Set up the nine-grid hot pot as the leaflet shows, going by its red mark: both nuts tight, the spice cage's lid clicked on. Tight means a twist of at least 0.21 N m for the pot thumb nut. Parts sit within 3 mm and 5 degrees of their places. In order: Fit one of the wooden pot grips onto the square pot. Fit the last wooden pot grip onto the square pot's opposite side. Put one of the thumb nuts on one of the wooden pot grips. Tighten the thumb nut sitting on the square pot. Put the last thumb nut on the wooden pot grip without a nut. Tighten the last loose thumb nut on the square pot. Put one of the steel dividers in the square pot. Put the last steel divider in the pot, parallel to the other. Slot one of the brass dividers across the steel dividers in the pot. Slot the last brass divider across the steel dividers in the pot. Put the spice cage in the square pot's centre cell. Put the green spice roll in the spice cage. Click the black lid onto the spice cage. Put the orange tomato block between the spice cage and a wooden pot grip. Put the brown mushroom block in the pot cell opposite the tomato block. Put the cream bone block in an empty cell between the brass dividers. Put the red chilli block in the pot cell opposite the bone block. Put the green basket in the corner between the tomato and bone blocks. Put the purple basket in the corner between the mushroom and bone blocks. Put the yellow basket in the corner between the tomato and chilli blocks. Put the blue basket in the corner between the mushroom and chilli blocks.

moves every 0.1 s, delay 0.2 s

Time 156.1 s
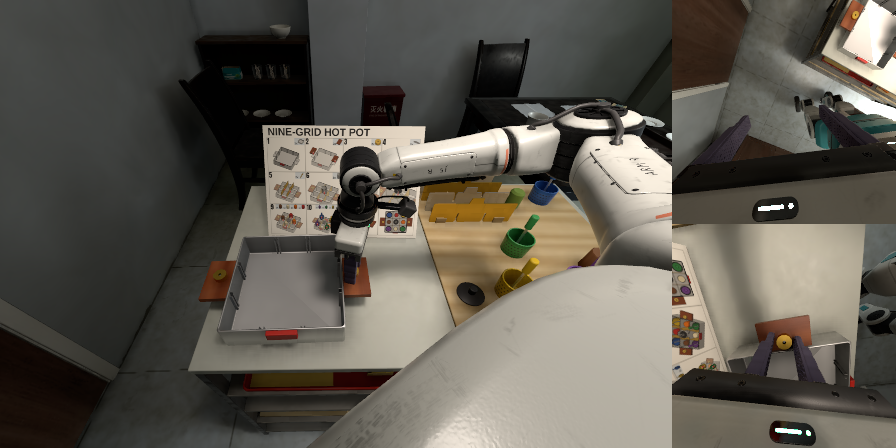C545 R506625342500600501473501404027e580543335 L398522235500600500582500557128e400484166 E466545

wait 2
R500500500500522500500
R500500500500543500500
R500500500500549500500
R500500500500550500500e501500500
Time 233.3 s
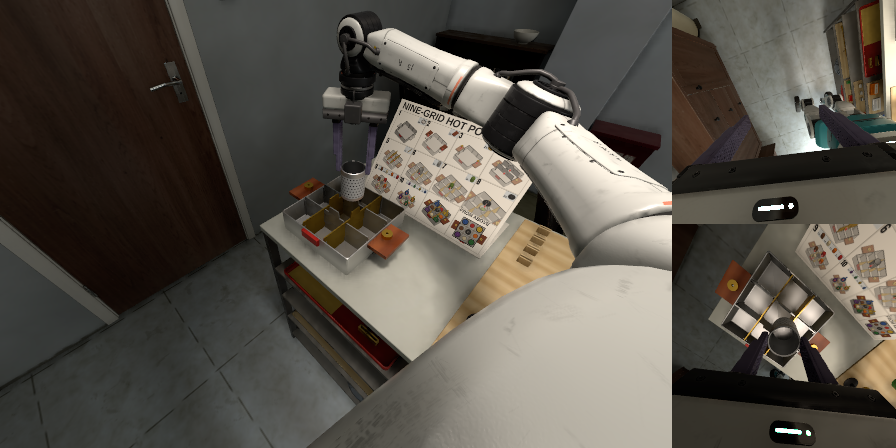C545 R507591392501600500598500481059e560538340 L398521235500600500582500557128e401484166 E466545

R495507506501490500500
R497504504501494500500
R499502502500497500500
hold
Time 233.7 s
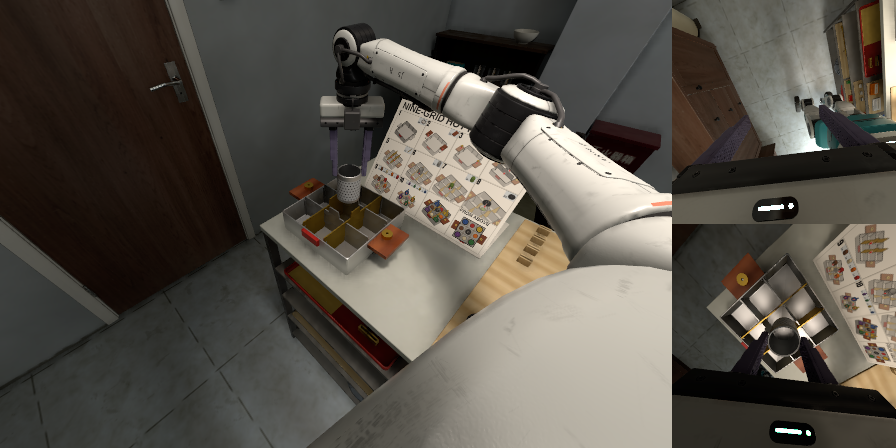C545 R505595395500600500600500500059e556539341 L398521235500600500582500557128e401484166 E466545

hold
R500500500
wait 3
R498500499500499500500
R496502499
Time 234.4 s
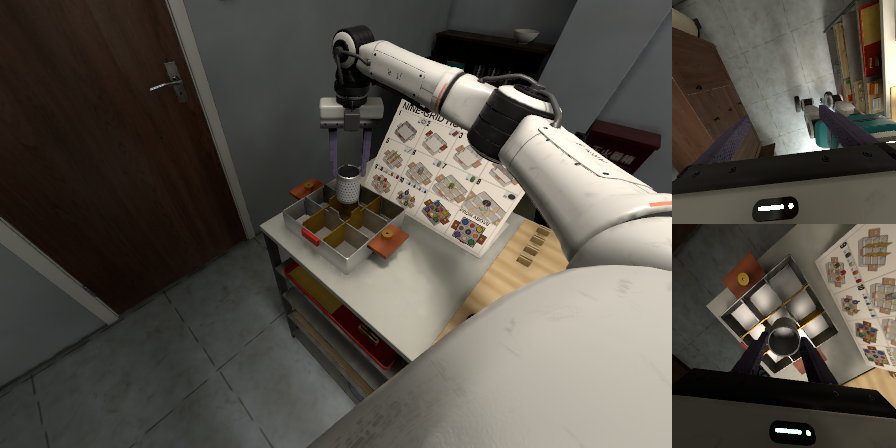C545 R505596395500600500600500501059e555539341 L398521235500600500582500557128e401484166 E466545

R495510499
R495519499
R497528500
R499532500500499501500
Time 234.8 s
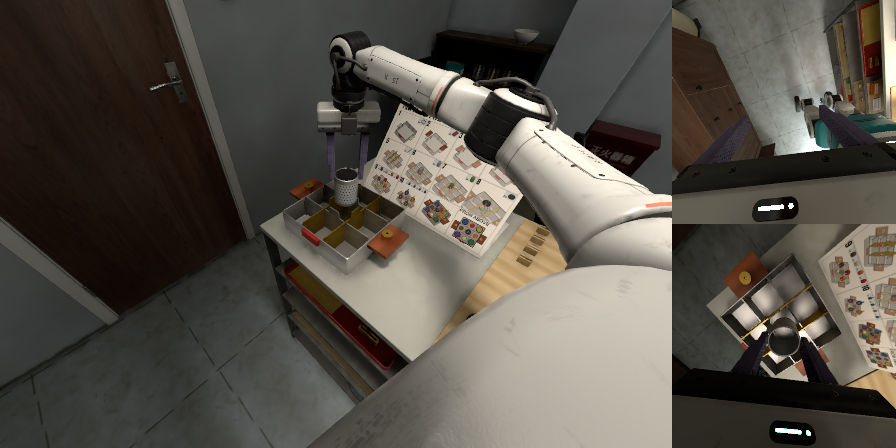C545 R503600395500600500600500502059e554541341 L398521235500600500582500557128e401484166 E466545

R500534500
R500533500500500500500
R500528500
R500522500
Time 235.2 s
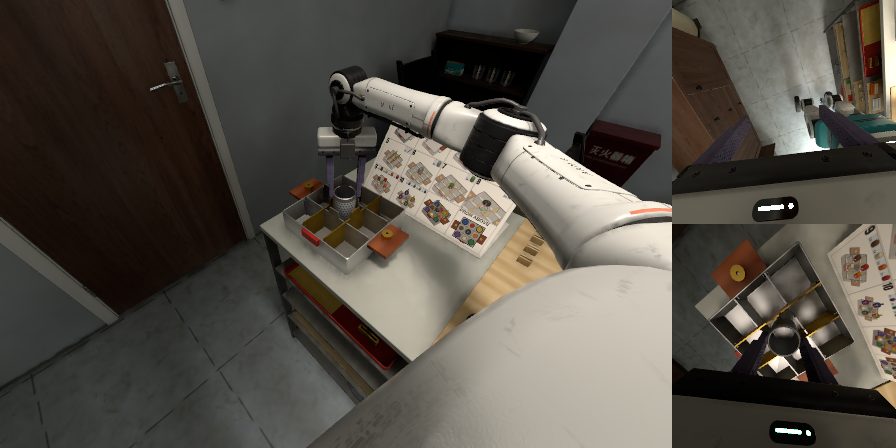C545 R503615395500600500600500503059e554547340 L398521235500600500582500557128e400484166 E466545

R501515500
R500508500
R500503500
hold
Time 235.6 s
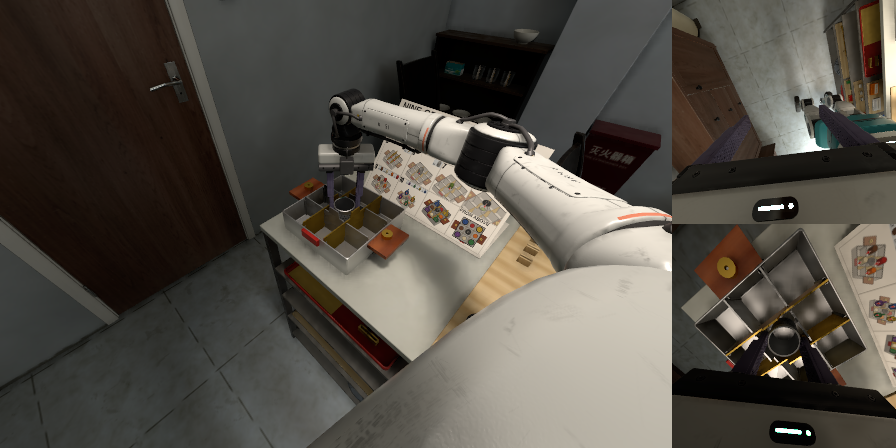C545 R503623395500600500600500503059e553550339 L398521235500600500582500557128e400484166 E466545

hold
R500500500500500500515
R500500500500500500506
hold
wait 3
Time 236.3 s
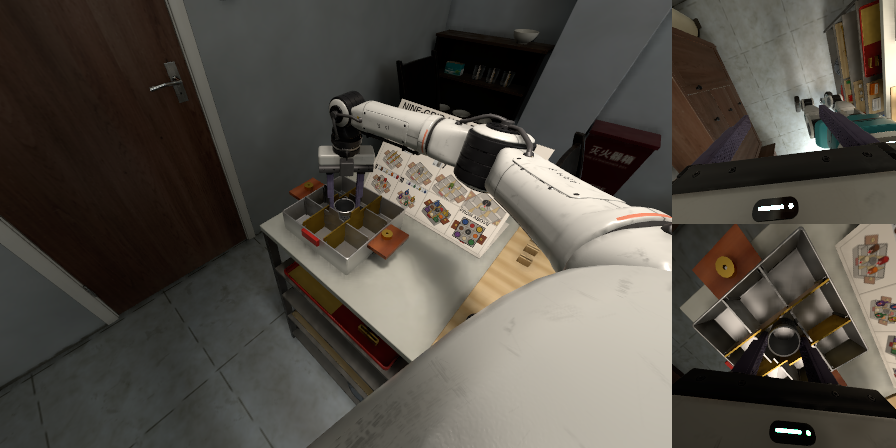C545 R503623395500600500600500503065e553551340 L398521235500600500582500557128e401484166 E466545

hold
hold
R500492500
R501482499500500500497
R507474497500500500507
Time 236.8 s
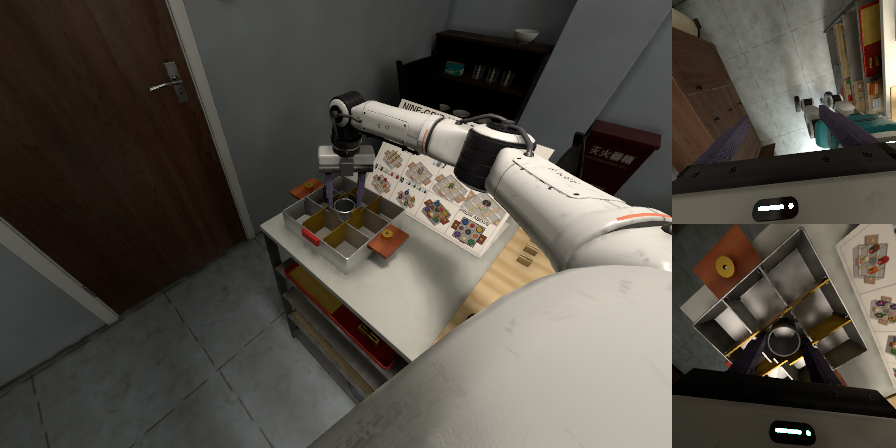C545 R503622395500600500600500503065e553550340 L398521235500600500582500557128e401484166 E466545

R515471494
R528478489499500500514
R541489484499501500500
R547496481499501500496
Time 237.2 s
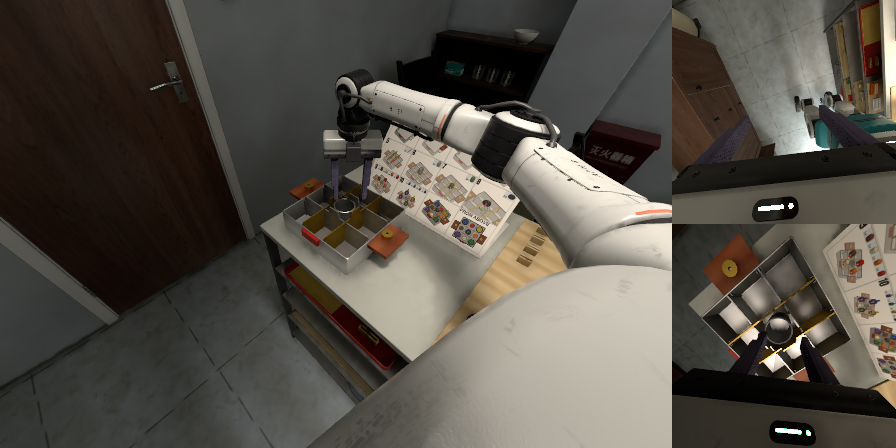C545 R510610392500600500600500503066e563546339 L398521235500600500582500557128e401484166 E466545

R549498480
R549498480
R550498480
R550498480499501500500
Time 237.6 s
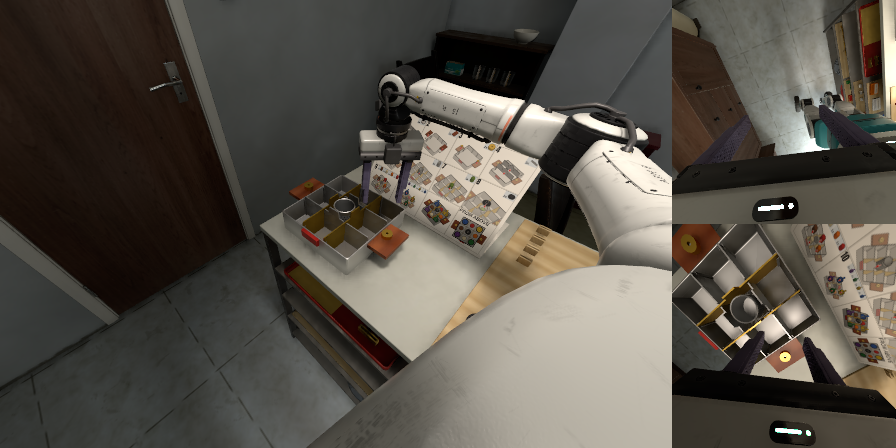C545 R528609385500600500600500502063e580545334 L398521235500600500582500557128e401484166 E466545

R550498480
R550498480
R549497481
R549497480
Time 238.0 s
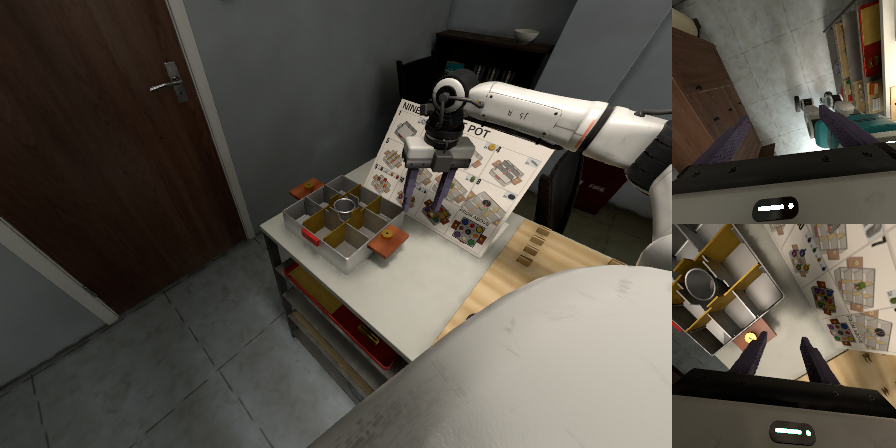C545 R554608375500600500600500501062e604539319 L398521235500600500582500557128e400484166 E466545

R549498480500501500500
R550498480
R550497481e520487465
R549497481
